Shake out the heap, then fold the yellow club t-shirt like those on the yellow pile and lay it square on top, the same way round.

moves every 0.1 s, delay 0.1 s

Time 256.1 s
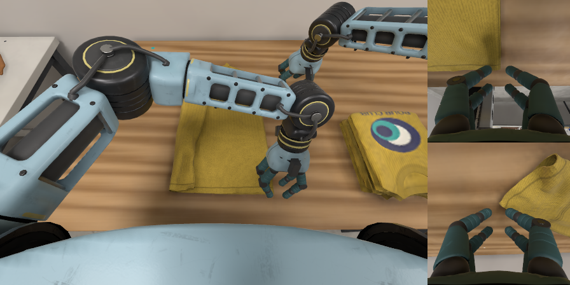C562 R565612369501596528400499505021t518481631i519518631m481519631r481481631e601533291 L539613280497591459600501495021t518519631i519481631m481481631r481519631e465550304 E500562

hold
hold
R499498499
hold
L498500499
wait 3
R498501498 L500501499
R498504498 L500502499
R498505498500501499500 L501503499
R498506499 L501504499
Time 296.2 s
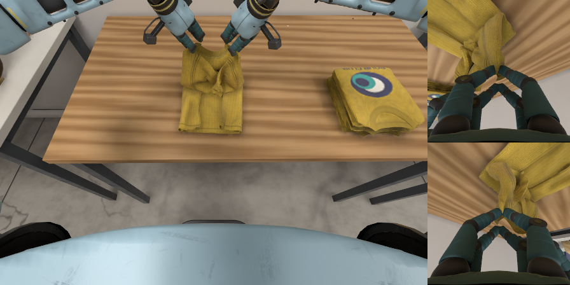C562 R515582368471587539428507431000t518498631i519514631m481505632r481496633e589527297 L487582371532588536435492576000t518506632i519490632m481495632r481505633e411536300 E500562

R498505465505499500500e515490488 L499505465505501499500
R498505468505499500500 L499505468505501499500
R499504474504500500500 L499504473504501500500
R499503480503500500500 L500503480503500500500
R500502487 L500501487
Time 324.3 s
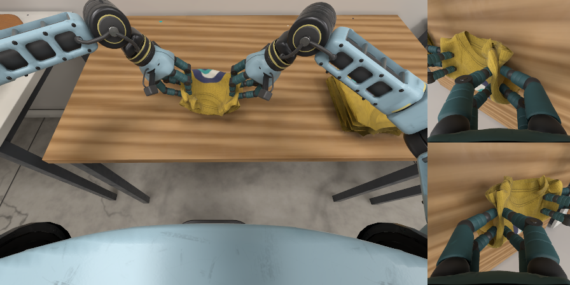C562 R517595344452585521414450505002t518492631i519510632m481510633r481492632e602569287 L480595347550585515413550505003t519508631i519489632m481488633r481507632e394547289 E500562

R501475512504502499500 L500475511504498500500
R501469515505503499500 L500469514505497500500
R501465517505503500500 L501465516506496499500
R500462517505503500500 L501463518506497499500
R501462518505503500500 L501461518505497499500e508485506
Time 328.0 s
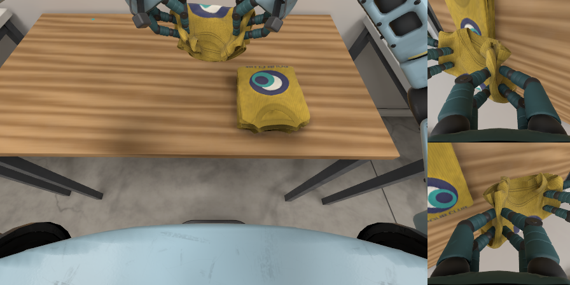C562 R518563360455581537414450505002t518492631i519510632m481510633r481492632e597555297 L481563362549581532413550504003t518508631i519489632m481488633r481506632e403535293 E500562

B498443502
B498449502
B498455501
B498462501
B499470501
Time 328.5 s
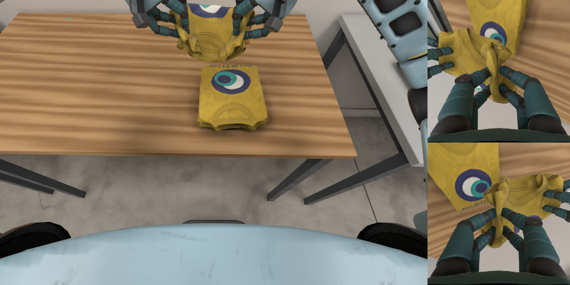C562 R518563360455581537414450505002t518492631i519510632m481510633r481492632e595555297 L481563362549582532413550504003t518508631i519489632m481488633r481506632e401535293 E500562

B499478501
B499486500
B500493500
hold
hold
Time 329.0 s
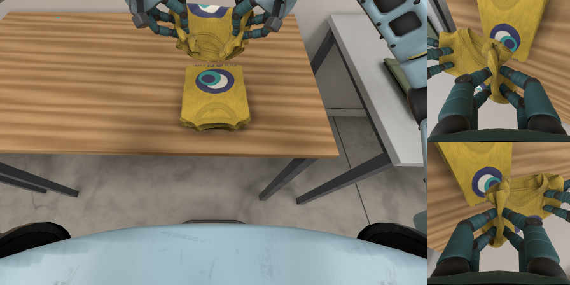C562 R517563360455581537414450504002t518492631i519510632m481510633r481492632e593555297 L481563362549581532413550504003t518508631i519489632m481488633r481506632e399535293 E500562

hold
hold
hold
R503503499500499500500 L502503498500499500500
R504508499 L504508497
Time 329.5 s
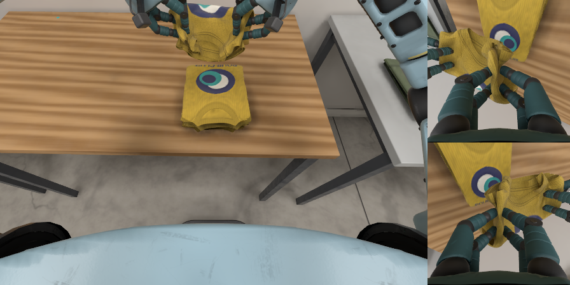C562 R518563360455581537413450504002t518492631i519510632m481510633r481492632e594555297 L481563362549581532414550504003t518508631i519489632m481488633r481506632e400535293 E500562

R507514499500498500500 L507514495500497500500
R509520499500497500500 L508519493500497500500
R510525499500496500500 L508524492500496500500
R509528498500496500500 L506528491500496500500
R506530496500496500500 L503530491
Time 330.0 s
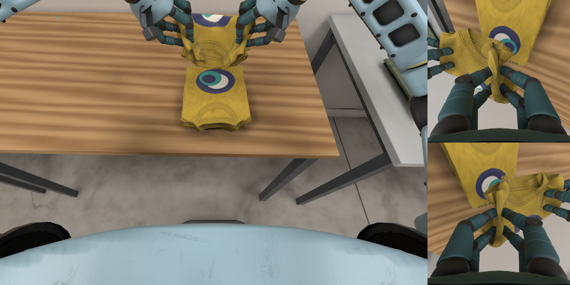C562 R521570360454581535413450501002t518492631i519510632m481510633r481492632e598559294 L484570360547582533413550501003t518508631i519489632m481488633r481506632e399537293 E500562

R503532494499497500500 L501532491
R501532491 L499532491499500500500
R500531490498499500500 L499531490498501500500
R501529488497498500500 L499528489496502500500
R501525487495497500500 L500525488495503500500
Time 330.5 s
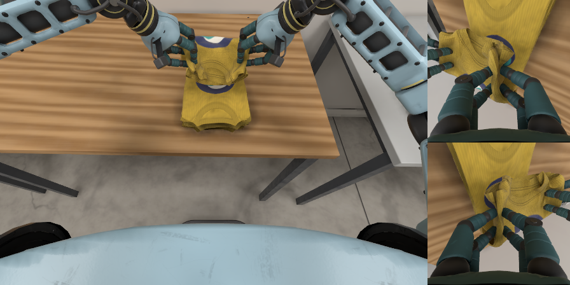C562 R522583357452582532413450499002t518492631i519510632m481510633r481492632e601565290 L484583357547582533413550499003t518508631i519489632m481488633r481506632e397542292 E500562

R501520488495497500500 L500520489495503500500
R500515490496498500500 L500515490496503500500
R500509493 L500509493
hold
L500501497
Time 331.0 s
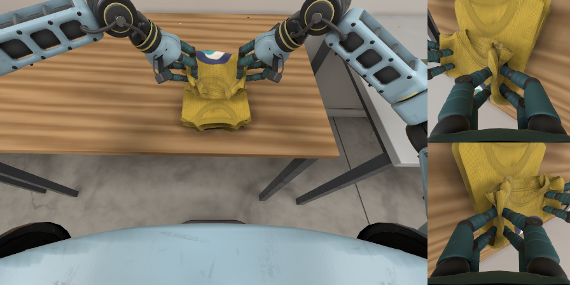C562 R522590353451583526414450499002t518492631i519510632m481510633r481492632e602567288 L484590353548584526413550500003t518508631i519489632m481488633r481506632e397545292 E500562

hold
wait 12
R500501497499499500500 L500501498499500500500
R500503495498499500500 L500503496
R500506493497498499500 L500506493497501500500
R500508491496497499500 L499508491496502500500
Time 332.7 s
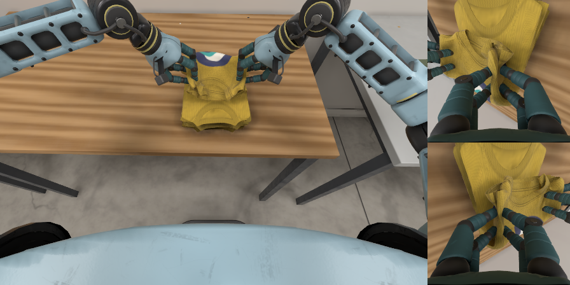C562 R522591353451584525414450499002t518492631i519510632m481510633r481492632e602567288 L484591352548584525413550499003t518508631i519489632m481488633r481506632e397545292 E500562

R500510489495497500500 L499510489495503500500
R500511488494497500500 L499511489495503500500
R500511488493496500500 L500511488494503500500
R500511489493496499500 L500511489494503500500
R500511490493496500500 L500511489493504500500
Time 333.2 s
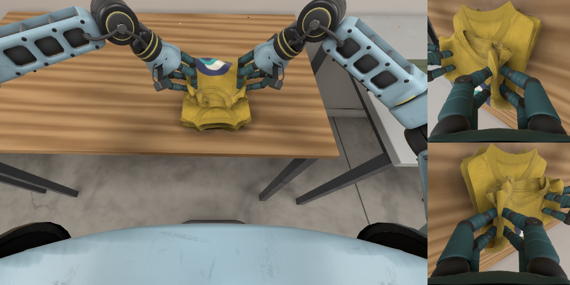C562 R522595348451585516413450499002t518492631i519510632m481510633r481492632e601569288 L484595348549585518413550499003t518508631i519489632m481488633r481506632e396547292 E500562

R500510490494496500500 L500511489493504500500
R500510490494496500500 L500510490493504500500
R500510490494496500500 L500510491494504500500
R500511491494497500500 L500510491494504500500
R500510492494497499500 L500510492495503500500
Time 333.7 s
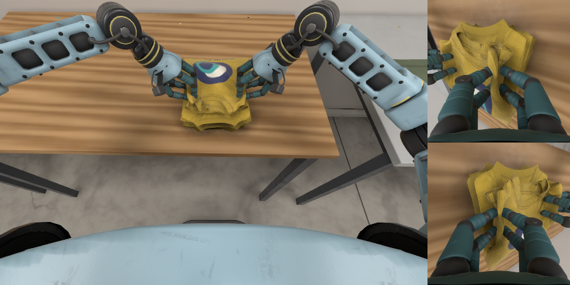C562 R522599345450586506413450499002t518492631i519510632m481510633r481492632e601570288 L484599344550587507413550499003t518508631i519489632m481488633r481506632e397549292 E500562

R500509493495497499500 L500509494495502500500
R500507495 L500507495
R500504496498499500500 L500505496498501500500
hold
R500501498
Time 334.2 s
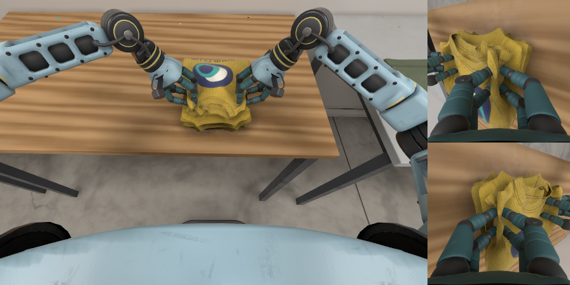C562 R522602343450587499413450499002t518492631i519510632m481510633r481492632e600571288 L484602343550587501413550499003t518508631i519489632m481488633r481506632e398550293 E500562

Lt500474484
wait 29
R500501498t500527483i500460470m500461470r500537471 L500502497t500475484i500541470m500542470r500462470
R499500497t500516491i500472483m500473482r500525483 L500502497499501501500t500486491i500529482m500529482r500475482
R500500497501499496500t500495498i500498496m500499495r500499496 L500501497499501505500t500506498i500503495m500503495r500502496
R501500498501499492500t500482500i500516499m500516499r500482499 L499501497499501508500t500519500i500485498m500486498r500520499
R501499499501499488500t500480500i500520499m500519499r500479500 L498500498500501512500t500520501i500481500m500482499r500522500e511488510
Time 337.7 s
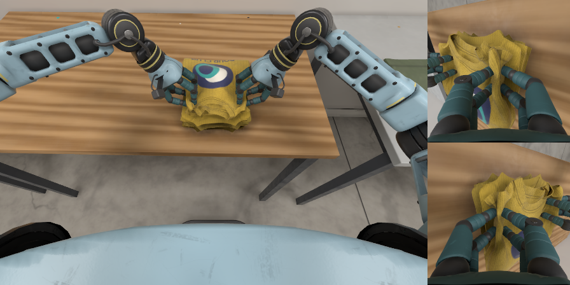C562 R522602342453588499412453499009t518486630i519511630m481512630r481489630e600570289 L484602342547588500412547499010t518514630i519488630m481487630r481511630e398550293 E500562

R502499499500500487500t500480500i500522500m500521500r500478500 L498499499500500513500t500519501i500479500m500481500r500523500
R503499500500500487500t500483500i500511500m500511500r500487500 L497500499500500514500t501516501i500488500m500490500
R503499500500500488500t500494500i500503500m500503500r500495500 L497500500500500513500i500497500m500497500r500512500
R503498500501500489500t500502501m500498501r500501501 L496500499500500511500t501508500m500501500r500509500
R502498499501500491500t500506501 L496499499500500509500t500495500i500508499m500508499r500493499
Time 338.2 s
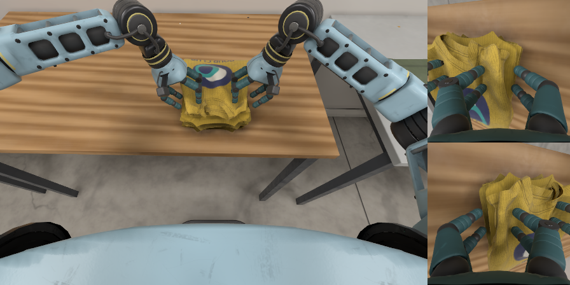C562 R523602342469595499405469498046t518467631i519529631m481530631r481469631e596567292 L482602342531595499405531499048t519535631i519470631m481471631r481534630e403545297 E500562

R503498499500500492500 L496498499500500508500t500481497i500522494m500522494r500474494
R504498499500500493500m500499500r500502500 L497498499500500507500t499495500i500501500m500500501r500495500
R504499499500500494500r500501500 L497499499500500506500t500497500i500506499m500506499r500495500
R503499499500500495500 L496499499500500505500t500506502i500488503m500489503r500509503
R503499499500500496500 L496499499501500505500i500492502r500506502
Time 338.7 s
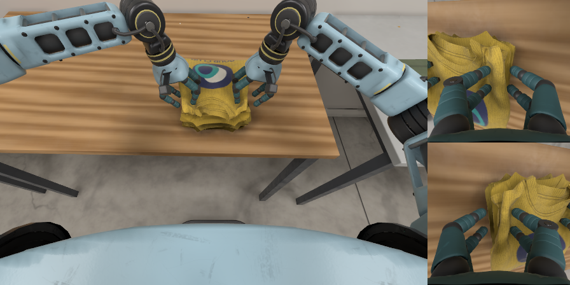C562 R525602342478598499402478498041t518472631i519529631m481528631r481472631e594565294 L481602342522598499402522499031t519526630i519479630m481479630r481523630e406543298 E500562

R503499499500500496500 L496499499501500504500i500491501m500492501
R503499499 Li500495501m500496500
Li500499500
hold
hold
hold
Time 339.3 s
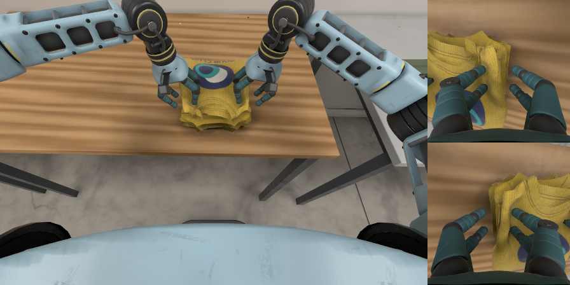C562 R526601342481598499402481498041t518472631i519529631m481529631r481472631e594564295 L480602342519598500402519499040t519528631i519471631m481472631r481528631e406542298 E500562

hold
R502500499501501500500 L498500499
R505500498i500499500m500499499 L495499499
R507500498 L493499499
R508500498 L492499498
R508500499 L491500498i500501500
R508500499m500499500 L491500498m500501500
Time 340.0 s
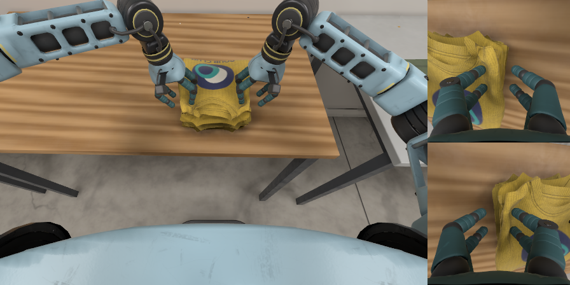C562 R528602342481598500402481499040t518472631i519529631m481528631r481472631e596564294 L477602342519598500402519499041t519528631i519471631m481471631r481528631e404542297 E500562

R507500499 L491500498
R507500498i500499501 L491500498
R507496498 L492497499i500502500m500502500
R509490499 L491491499
R512478499 L488479499
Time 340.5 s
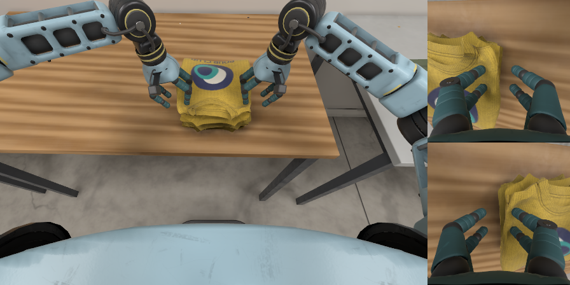C562 R531601342481598500402481499040t518472631i519529632m481528631r481472631e598564292 L474601341519598500402519499041t519528631i519471631m481471631r481528631e402542296 E500562

R516467499 L484467499i500502500m500502500
R521463499m500500501 L478462499i500501500m500501500
R526463499 L474463498
R527469499500500500500 L474468498i500499500m500499500
R524475499 L476475498
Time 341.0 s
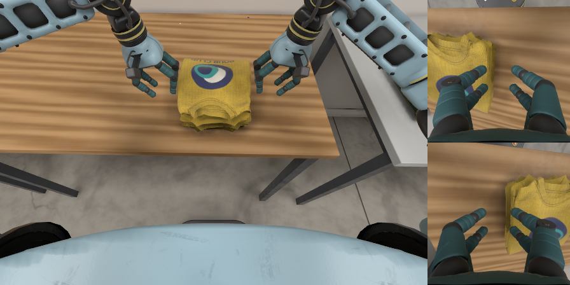C562 R540588342481598500402481499039t518472631i519528632m481528631r481472631e602559291 L465588341519598500402519499039t519528631i519473631m481473631r481528631e397538291 E500562

R517484499 L483483499
hold
hold
hold
hold
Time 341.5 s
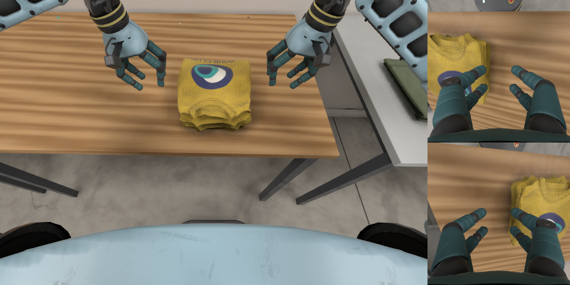C562 R544584342481598500402481499039t518472631i519528632m481528632r481472631e604557289 L461583341519598500402519499040t519528631i519472631m481472631r481528631e395537289 E500562

L506499503500500501500
L513499507500500503500
L523498513500500505500
L531498518500500506500
L539498523500499507500
L543498526500499508500e556489529
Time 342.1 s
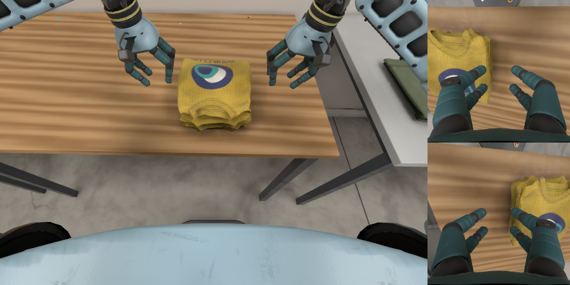C562 R544584342481598500402481499039t518472631i519528632m481528632r481472631e604557290 L468583346514599499401514499040t519528631i519472631m481472631r481528631e405535297 E500562

R500499499 L546499528500500508500
L547500529501500507500
L547504530501500505500
L546509530
L539515525
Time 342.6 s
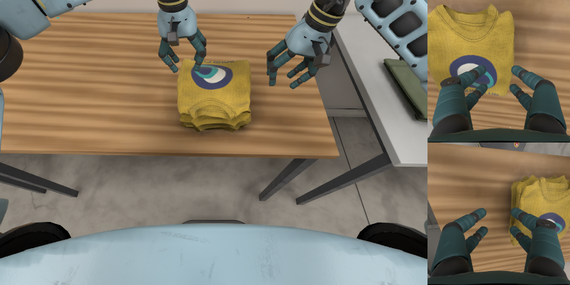C562 R544584342481598500402481499039t518472631i519528632m481528632r481472631e603557289 L486584358504600498400504499040t519528631i519472631m481472631r481528631e431533306 E500562

L530520519
L519523512
L511522507
L505516503
L501509501
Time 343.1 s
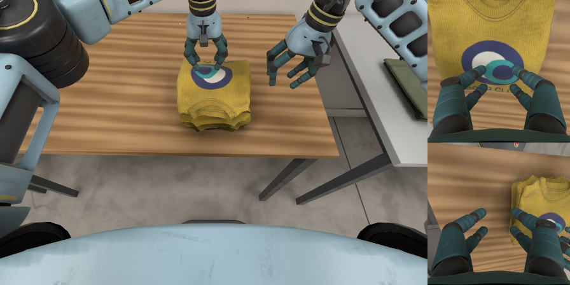C562 R544584342481598500402481499039t518472631i519528632m481528632r481472631e603557289 L496592365503600499400503499040t519528631i519472631m481472631r481528631e444538307 E500562

hold
hold
hold
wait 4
L498500498
hold
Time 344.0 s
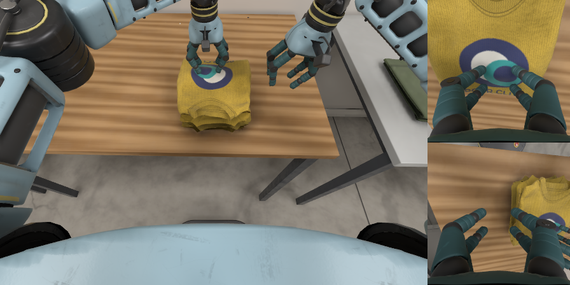C562 R544584342481598500402481499039t518472631i519528632m481528632r481472631e603557289 L497593365503600499400503499040t519528631i519472631m481472631r481528631e444539307 E500562

hold
L499499498
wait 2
L499500499
L499502499501500500500
L499504499
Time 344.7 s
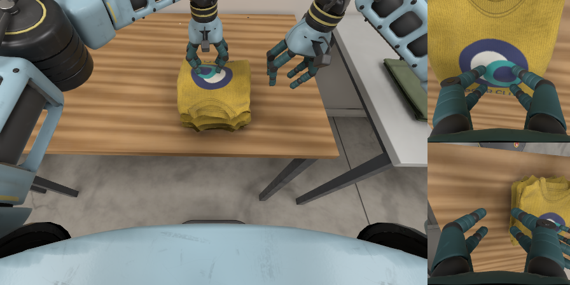C562 R544584342481598500402481499039t518472631i519528632m481528632r481472631e603557289 L497594365503600500400503499040t519528631i519472631m481472631r481528631e444539307 E500562

L499506499
L499507500
L499507500
L500507500
L500507500
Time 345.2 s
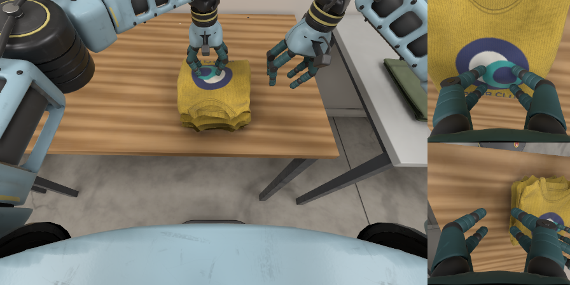C562 R544584342481598500402481499039t518472631i519528632m481528632r481472631e603557289 L497596365503600500400503499040t519528631i519472631m481472631r481528631e444540308 E500562

L499507500
L499507500
L499507500
L499507501
L499506500
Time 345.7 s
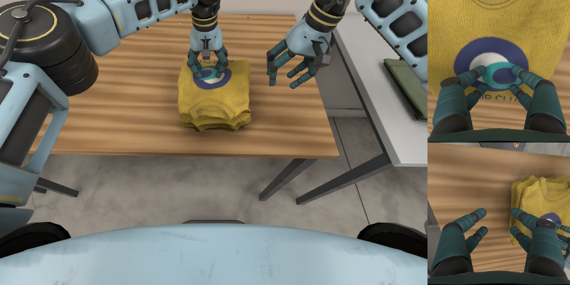C562 R544584342481598500402481499039t518472631i519528632m481528632r481472631e603557289 L497599366503600500400503499040t519528631i519472631m481472631r481528631e445541308 E500562

L499504500
hold
hold
Lt499500500
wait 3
R501497499t500499500i500501500m500501500r500499500 L499494499i500501500
R502495499t500496500i500504500m500504500r500497500 L499488499
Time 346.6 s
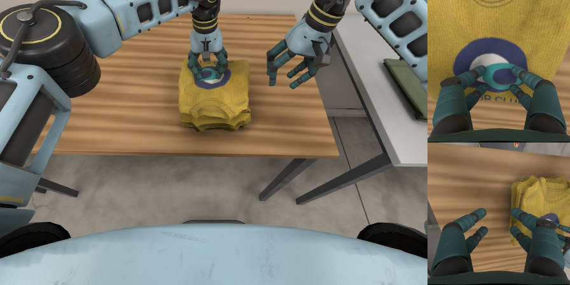C562 R544584342481598500402481499039t518472631i519528632m481528632r481472631e603557289 L497600366503600500400503499040t518528631i519472631m481472631r481528631e445542308 E500562

R504492499 L499480499
R506489499t500495500i500505500m500505500r500495500e503491499 L498473498500501499500t500504500i500496500m500496500r500504500
R507487498t500494500i500506500m500506500r500494500e504489498 L493468496
R508485497e504487498 L486465493500501498500t501505500i500494500m500495500r500505500
R507484496t500492500i500508500m500508500r500492500e505487497 L478466489500500498500t501505500i500494500m500495500r500506500
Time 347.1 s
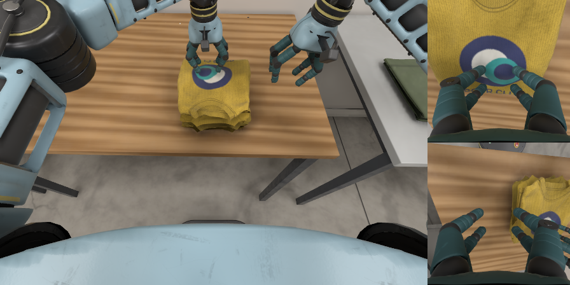C562 R546580342481598500402481499052t518466631i519533632m481533632r481466631e605554288 L496591366504600500400504500045t518531631i519470631m481469631r481531631e442537307 E500562

R506484495t500495500r500494500e505486497 L472468486500500497500t500505500i500494500m500495500r500506500
R506486495t500492500i500509500m500509500r500491500 L468472484500500497500t500507500i500493500m500493500r500507500
R507487495t500495500r500494500 L467476483500500497500
R507488495t500492500i500508500m500508500r500492500 L468479482500500497500t500507500i500492500m500492500r500508500
R507489495i500506500m500506500r500494500e504492497 L468481481499500497500i500494500r500506500
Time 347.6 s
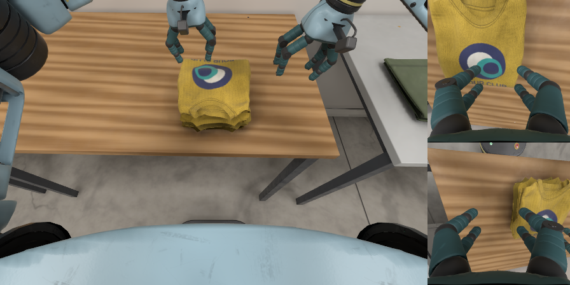C562 R549574340481598500402481499070t518456631i519543632m481543632r481457631e607549287 L485579361508600501400508500061t519539631i519462631m481462631r481538631e426532305 E500562

R507490496500500501500t500493500i500508500m500508500r500492500 L468483480499500497500t500508500i500491500m500491500r500509500
R506490496t500494500i500507500m500507500r500493500 L467484479499500496500t500505500i500494500m500494500r500506500
R506491496t500493499i500507499m500507499r500492499 L467485478499500496500t500509500i500491500m500491500r500509500
R506491496t500494499i500507499m500507499r500493499 L466486477499500496500t500506500i500494500m500494500r500506500
R506492496t500494500i500507500m500507500r500493500 L465487476499500497500t500509500i500491500m500491500r500509500
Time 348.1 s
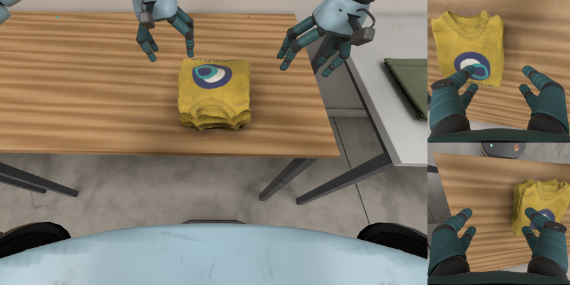C562 R552570339480598500402480499090t518446631i519553631m481553632r481447631e609547285 L472572353513599501401513500082t519549631i519451631m481451631r481549631e410530298 E500562

R507493496t500495500i500506500m500506500r500494500e502494498 L465488475500500497500
R507493496t500494500i500506500m500506500r500494500e503495497 L464490474500500497500t500509500i500491500m500490500r500510500
R506494496500500501500t500495500i500505500m500505500r500495500e504495495 L464492472499500496500m500493500r500507500
R506495496t500495500i500506500m500505500r500495500 L465494473499500496500t500507500i500492500m500492500r500508500
R505497497t500496500i500505500m500505500r500495500 L467496474t500505500i500493500m500494500r500506500
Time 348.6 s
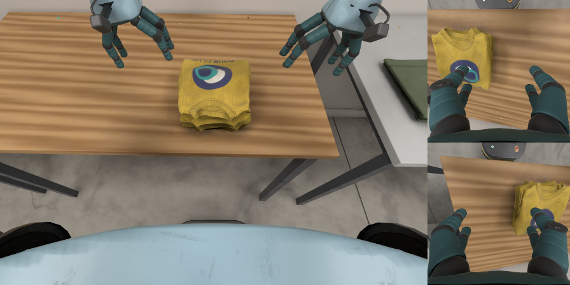C562 R555568338479598500402479499108t518438631i519562631m481562631r481438631e611545283 L459568343518598501402518500104t519561631i519440631m481440631r481560631e395532288 E500562

R504497498t500497500 L472497479499500498500t500505500m500495500r500505500
R503498498 L479499483
R502499498 L487499489499500499500
hold
hold
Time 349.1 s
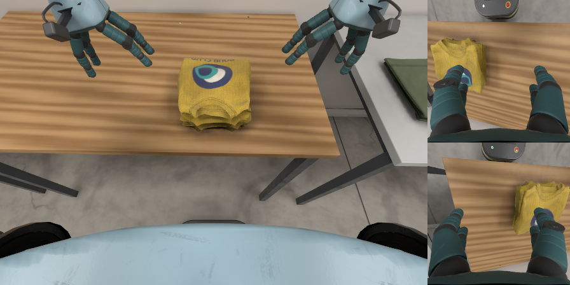C562 R557567337479598500402479499112t518434631i519566631m481566631r481434631e612545283 L449567337521598501402521499112t519567631i519434631m481434631r481566631e388534281 E500562

hold
L499500499
hold
hold
hold
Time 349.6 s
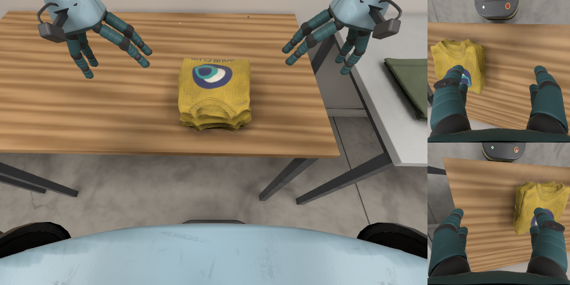C562 R557567337479598500402479499112t518434631i519566631m481566631r481434631e612545283 L449567336521598500402521499112t519567631i519434631m481434631r481566631e388534281 E500562

hold
hold
hold
hold
hold
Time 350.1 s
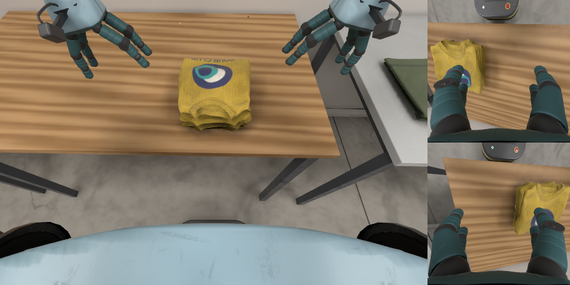C562 R557567337479598500402479499112t518434631i519566631m481566631r481434631e612545283 L449567336521598500402521499112t519567631i519434631m481434631r481566631e388534281 E500562

done
